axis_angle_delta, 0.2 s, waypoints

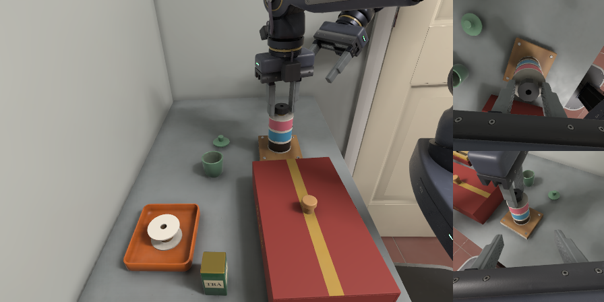R 400 -265 168, 57 48 -67, 64 -77 0, 78. L 485 -160 126, 0 0 -100, -94 -33 0, 40. Base. Camera 528 408 415, 13 -80 -58, -99 -11 -6

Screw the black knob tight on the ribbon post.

right position: 0.0 0.0 0.0
left position: 0.0 0.0 0.0; rotation: 0.02 -0.06 -1.00 0.9; gripper: 0.0
base: 0.0 0.1 0.1
